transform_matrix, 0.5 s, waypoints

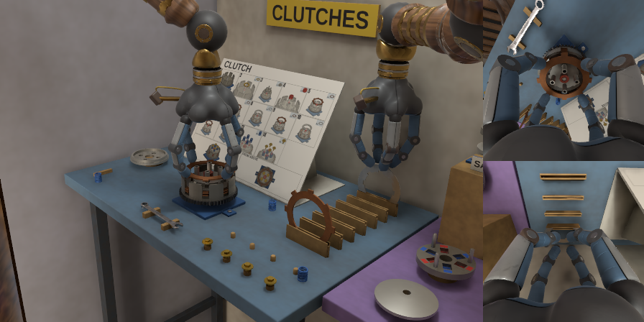R 833 -120 939, 0 0 -100, 87 49 0, 25, tips 0 -22 179, 23 0 179, 0 23 178, -23 0 179. L 652 210 919, 0 0 -100, 28 96 0, 97, tips 0 58 178, 59 1 178, 0 -59 179, -61 0 179. Base. Camera -146 -354 1307, 80 48 -36, 52 -86 1
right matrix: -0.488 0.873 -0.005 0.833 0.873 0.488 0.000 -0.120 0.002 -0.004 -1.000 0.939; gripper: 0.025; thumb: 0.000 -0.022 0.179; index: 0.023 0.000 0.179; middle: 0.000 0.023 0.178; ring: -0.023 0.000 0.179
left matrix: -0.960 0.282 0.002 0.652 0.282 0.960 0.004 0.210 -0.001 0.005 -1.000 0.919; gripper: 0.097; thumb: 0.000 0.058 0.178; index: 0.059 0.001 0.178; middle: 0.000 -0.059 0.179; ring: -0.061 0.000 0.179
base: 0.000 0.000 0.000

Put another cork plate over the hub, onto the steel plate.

right matrix: -0.488 0.873 -0.002 0.833 0.873 0.488 0.000 -0.120 0.001 -0.002 -1.000 0.924; gripper: 0.026; ring: -0.023 0.000 0.178
left matrix: -0.960 0.281 0.004 0.652 0.281 0.960 0.005 0.211 -0.003 0.006 -1.000 0.902; gripper: 0.083; thumb: 0.000 0.041 0.174; index: 0.033 0.000 0.171; middle: 0.000 -0.032 0.171; ring: -0.033 0.000 0.171
